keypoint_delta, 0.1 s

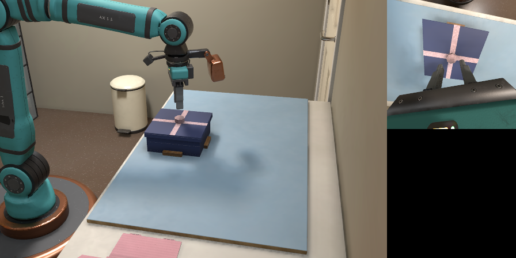R -53 546 1229, 0 100 0, -16 0 99, 39. Base. Camera 695, -1 46 89, 100 1 0

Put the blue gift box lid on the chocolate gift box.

R500462500500500500500500500 B500500500
